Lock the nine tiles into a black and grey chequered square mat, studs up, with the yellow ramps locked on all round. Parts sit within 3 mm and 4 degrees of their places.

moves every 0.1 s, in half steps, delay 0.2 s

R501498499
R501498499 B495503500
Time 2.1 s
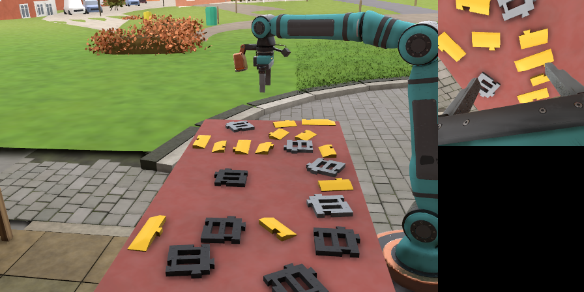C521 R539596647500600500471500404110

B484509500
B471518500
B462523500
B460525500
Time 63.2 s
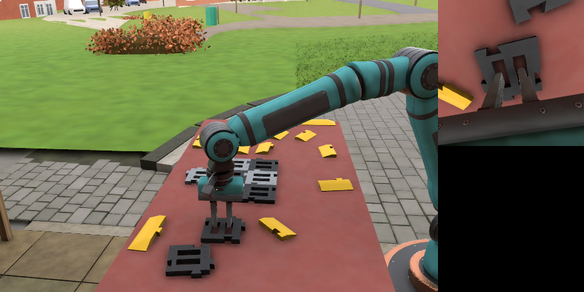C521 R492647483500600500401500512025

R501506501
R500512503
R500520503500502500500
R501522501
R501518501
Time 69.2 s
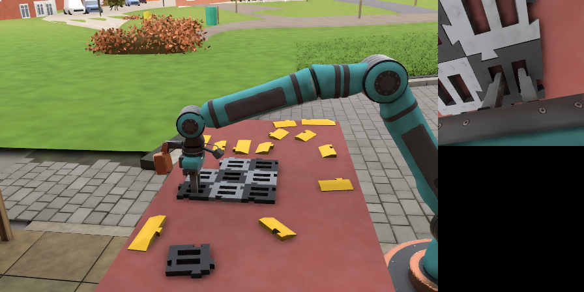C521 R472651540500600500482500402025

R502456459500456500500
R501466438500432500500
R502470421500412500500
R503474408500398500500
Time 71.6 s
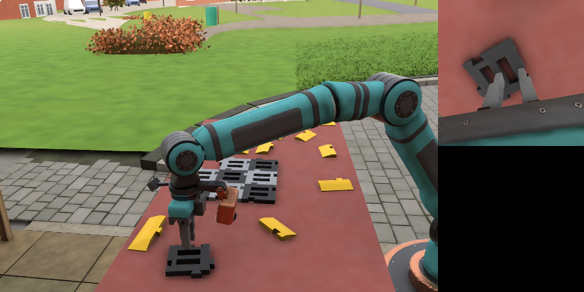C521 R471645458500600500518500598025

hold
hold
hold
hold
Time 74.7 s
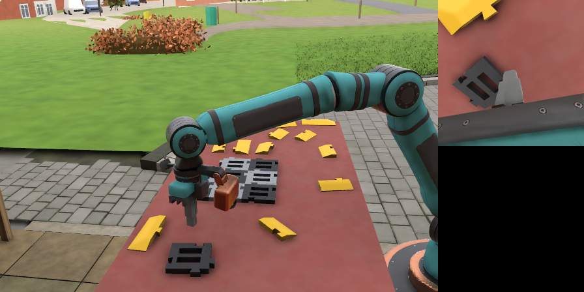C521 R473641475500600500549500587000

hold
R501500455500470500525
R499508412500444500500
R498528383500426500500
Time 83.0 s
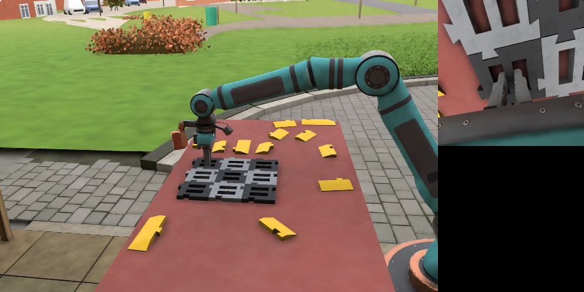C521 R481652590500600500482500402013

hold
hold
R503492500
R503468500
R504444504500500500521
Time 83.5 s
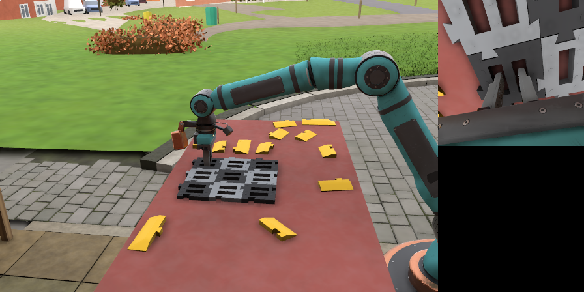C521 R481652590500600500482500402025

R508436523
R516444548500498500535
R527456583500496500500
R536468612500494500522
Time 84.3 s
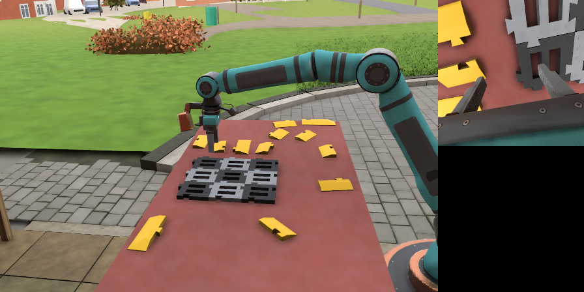C521 R488640612500600500485500401109

R532534603503496500500
R525534573503496500500
R516522540
hold
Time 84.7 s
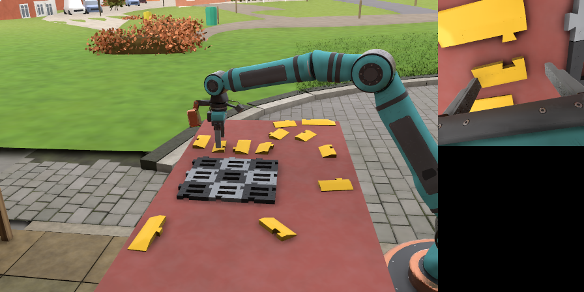C521 R493645630500600500487500401110

hold
hold
hold
R501498499
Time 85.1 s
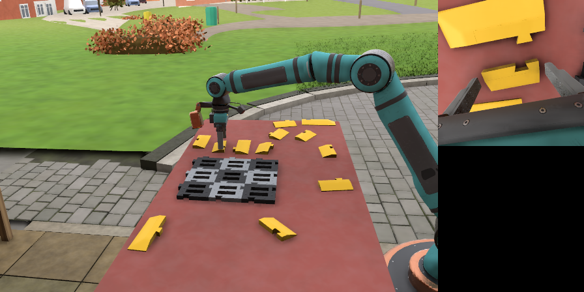C521 R494647633500600500488500401110

R500506500
R500514500500502500500
R500520500
R501522499
R501516499
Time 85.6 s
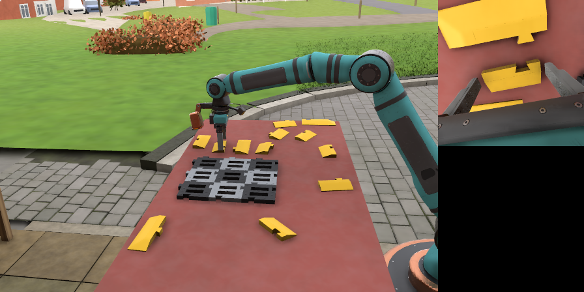C521 R494649634500600500488500401110

hold
hold
R501500499
R503498497500500500478
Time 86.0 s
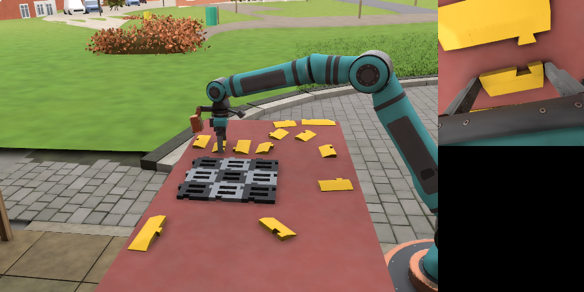C521 R494652634500600500488500401110

hold
hold
hold
hold
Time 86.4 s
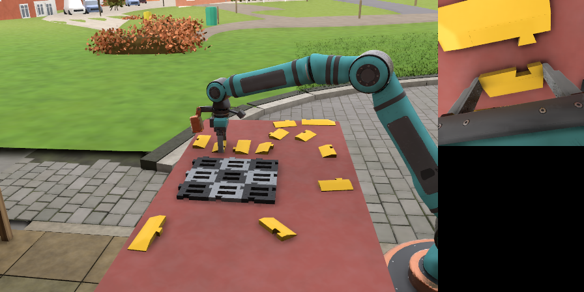C521 R494652634500600500488500401099

hold
R501470499
R502446496500502500500
R506438489500514500500
R510450476500530500500
R518466461500554500500
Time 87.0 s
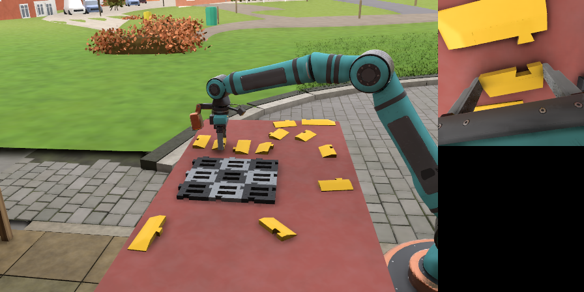C521 R494646633500600500486500401099

R524474447500574500500
R528480434500590500500
R533484427500600500500
R534492423500606500500
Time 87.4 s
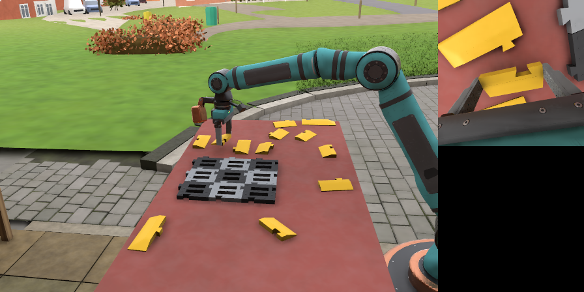C521 R497642628500600500458500409099

R536500422500608500500
R536506422500610500500
R534512423500608500500
R534518429501602499500
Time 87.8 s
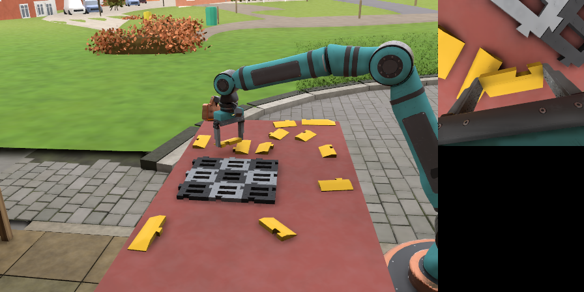C521 R503642614500600500411500454099

R530520436500590500500
R524522450500570500500
R518520464500550500500
R512514478500530500500
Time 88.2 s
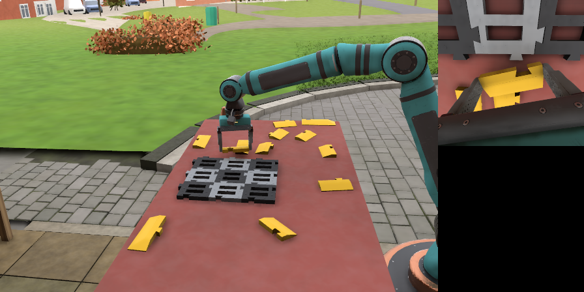C521 R507645604500600500400500505099

hold
hold
hold
hold
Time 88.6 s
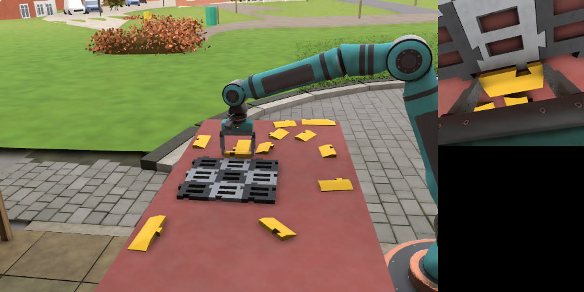C521 R508647601500600500402500517099

R500498500500502500500
R499500501
R499504501
R500506500
R501506499
R504506496
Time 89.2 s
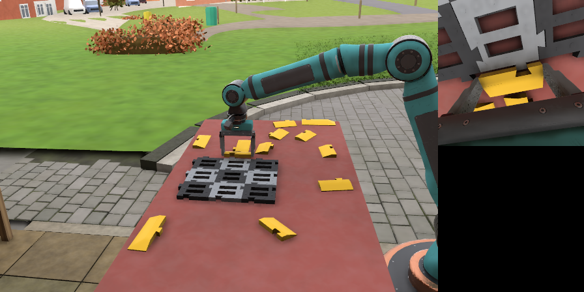C521 R508648601500600500402500519099

R504510496
R502516496
R500518497
R500518500
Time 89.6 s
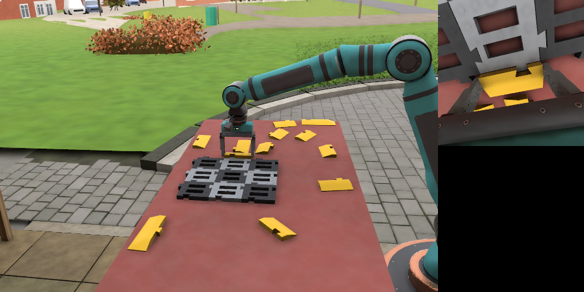C521 R508650601500600500402500519099

R501510499
R501502499
hold
R500500500
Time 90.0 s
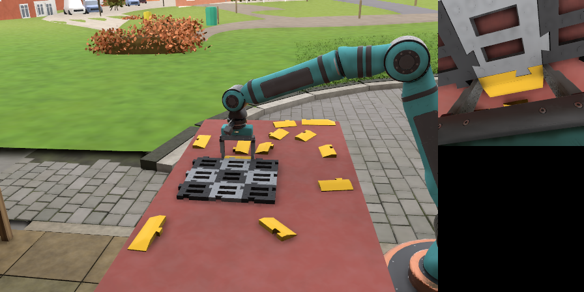C521 R508652601500600500402500519099

hold
hold
R501500499500500500511
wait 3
R501482499
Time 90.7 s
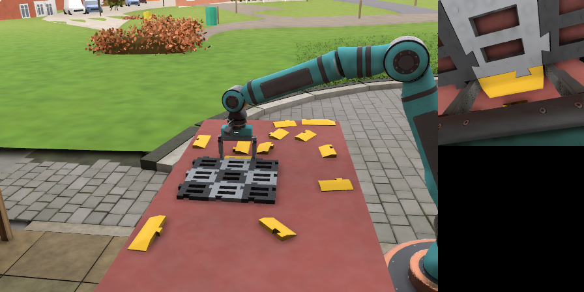C521 R508652601500600500402500519110

R501456499
R507440510
R518442527500498500500
R534456556500496500500
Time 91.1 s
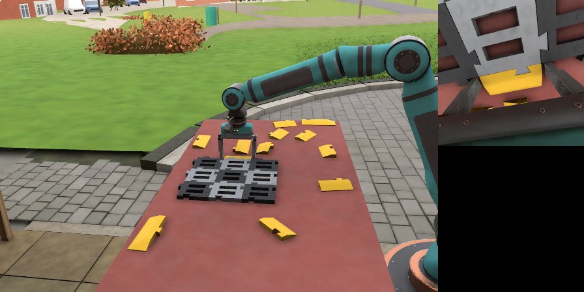C521 R508647601500600500402500519110

R552464586500492500500
R567468613500492500500
R579472632500490500500
R585478640500488500500
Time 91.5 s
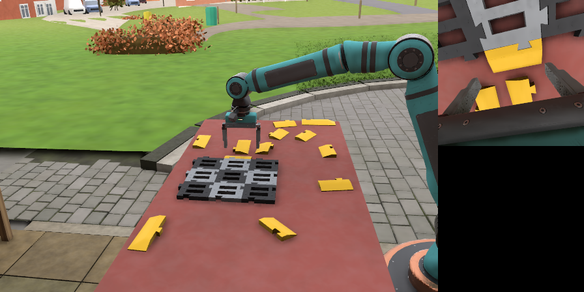C521 R513642610500600500401500516110

R589484645501488499500
R587488646503488500500
R587492646503488500500
R587496646503488500500
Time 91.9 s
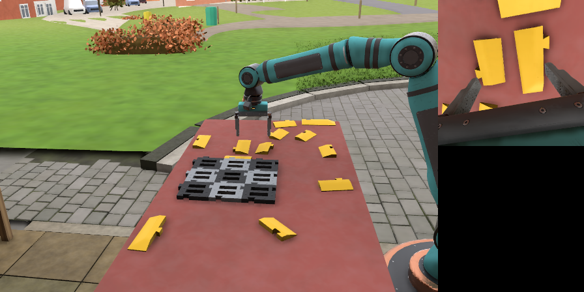C521 R529638635500600499400500509110

R589500648501488499500
R589504648501486499500
R587510646500486500500
R589516645500486500500
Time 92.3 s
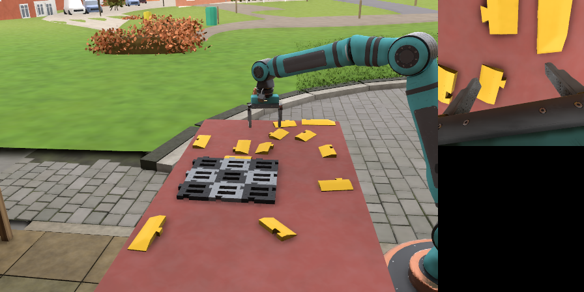C521 R543638659500600500400500502110

R587520646501486499500
R586522639503486500500
R579526629503486500500
R566526606503488500500
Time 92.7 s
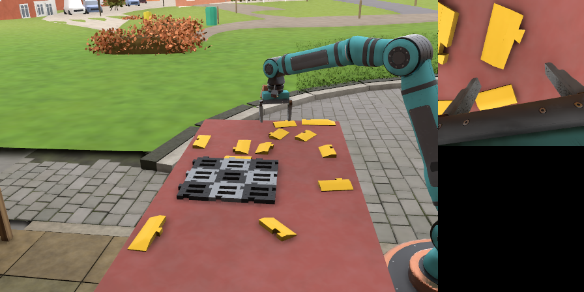C521 R555641679500600499400500495110

R549528580501492499500
R531522553501494499500
hold
R508504511
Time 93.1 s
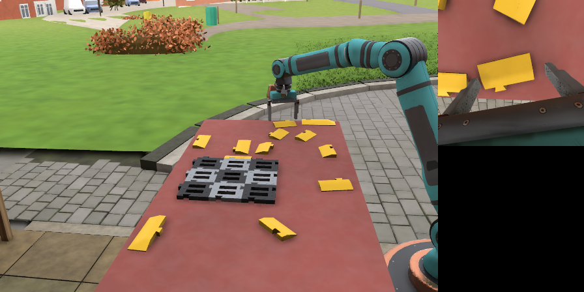C521 R566646697500600500401500489110

hold
hold
hold
R501504499
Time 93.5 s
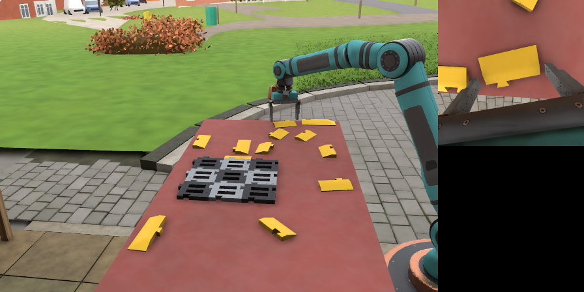C521 R567647699500600500401500488110

R501512499500502500500
R501520499
R500522497
R500518497
hold
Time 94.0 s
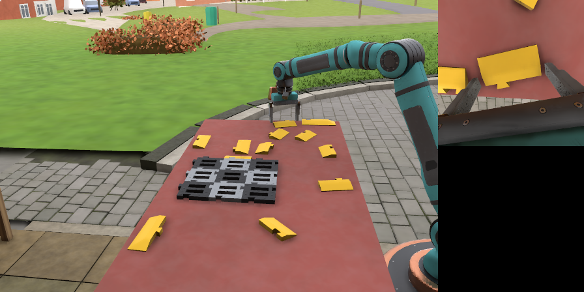C521 R567649699500600500401500488110

R501502499
hold
R501498499501500501478
hold
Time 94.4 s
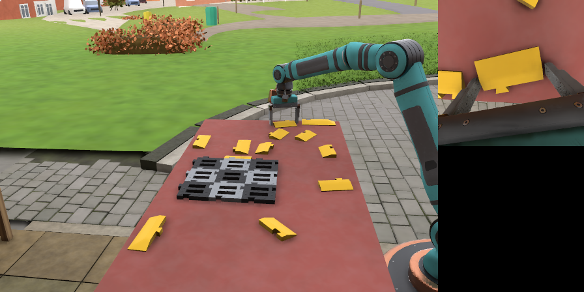C521 R566652699501600500401501489110

hold
R501496499500500500500
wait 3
R502470496
R502446493
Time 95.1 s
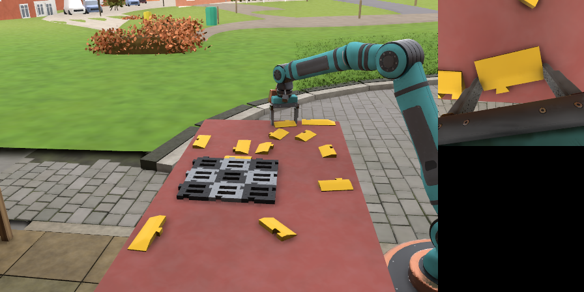C521 R566652699500600500401500489099

R498438477500496500500
R494448453500492500500
R488462421500484500500
R483470389500478500500
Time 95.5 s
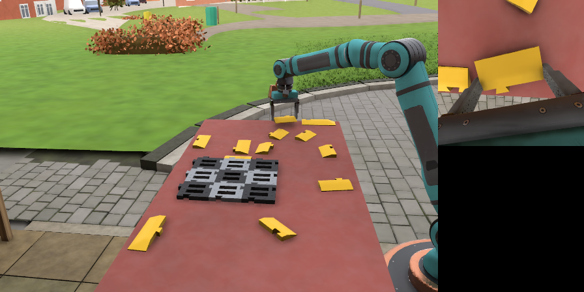C521 R566644696500600500401500487099

R479472362500472500500
R476476348500470500500
R475480341499466501500
R475484338499466501500
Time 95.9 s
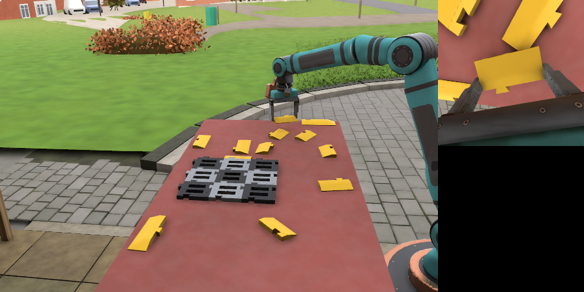C521 R563640677501600501404501474099

R477486337499464501500
R477488337500464500500
R477492337500462500500
R475494335497462500500
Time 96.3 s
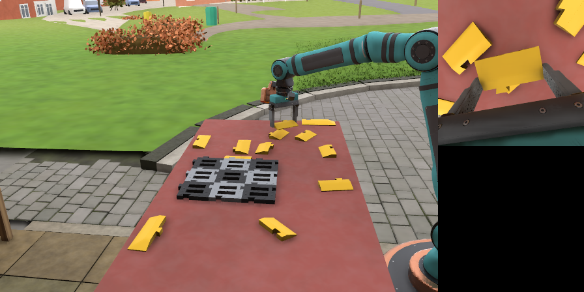C521 R558638652500600501411500455099

R475498335497460500500
R474498337497460500500
R474500337499458501500
R474502337499458501500
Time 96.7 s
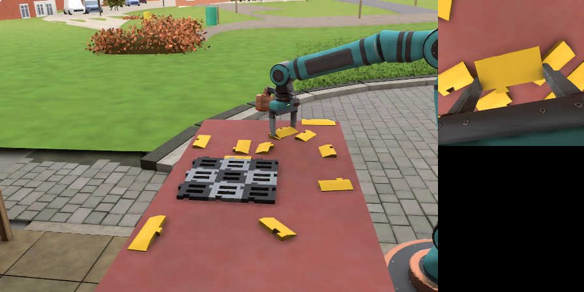C521 R554638626501600500422501437099

R475506335499458501500
R477510337500456500500
R475512338500456500500
R474514337497454500500
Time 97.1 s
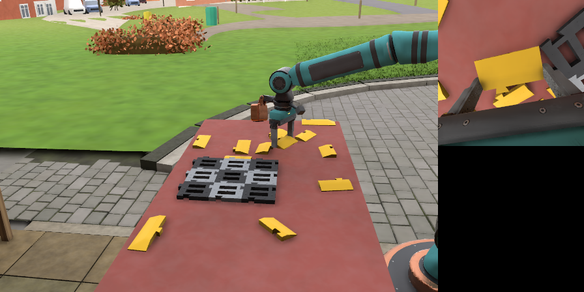C521 R549639600500600501439501421099

R474516337497454500500
R475518338497454500500
R478522350499456501500
R479524365499460501500
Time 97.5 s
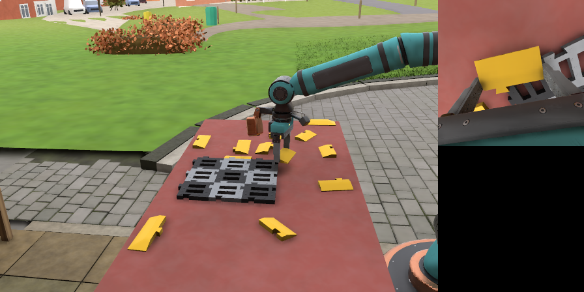C521 R545642574501600501461501408099

R484522394499470501500
R487520423497478500500
R494514456
hold
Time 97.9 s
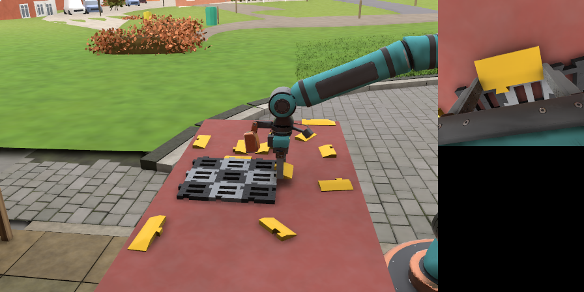C521 R542646556500600501479501402099

hold
R500498497
hold
hold
R503500500
